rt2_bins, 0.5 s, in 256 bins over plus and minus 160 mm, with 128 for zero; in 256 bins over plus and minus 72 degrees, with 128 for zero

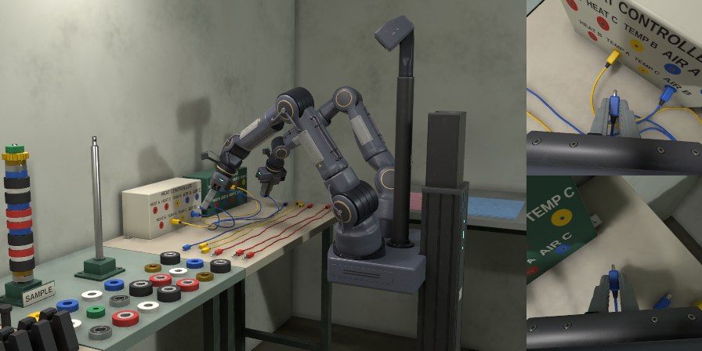R 590 -271 53, 42 -26 -87, -53 -85 0, 13. L 591 179 91, 43 27 -86, 51 -86 -1, 13. Base. Camera -506 1948 526, 44 -88 -16, -90 -45 0

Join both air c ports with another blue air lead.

0 148 152 127 128 128 173 255 146 59 140 128 128 83 255 128 128 128
